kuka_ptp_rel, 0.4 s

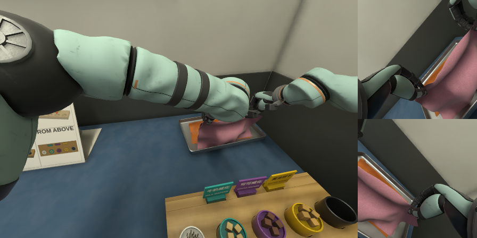R joints 120 79 -97 96 -117 49 -148, 690 -253 122, 19 4 -98, 96 18 19, 0, tips 16 31 105, 18 43 103, 4 41 101. L joints 144 23 -112 80 103 -78 124, 635 -70 122, 19 4 -98, -96 -18 -20, 0, tips 16 -30 105, 18 -43 104, 4 -41 101. Torso joints 102. Base. Camera 267 4 409, 79 6 -61, 6 -100 -2

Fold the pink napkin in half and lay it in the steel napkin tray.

R: PTP_REL {A1 -5.13, A2 -7.75, A3 0.33, A4 -9.48, A5 -0.20, A6 -5.25, A7 1.07}
L: PTP_REL {A1 -6.82, A2 -1.69, A3 -0.94, A4 -7.11, A5 -5.46, A6 4.12, A7 -4.00}
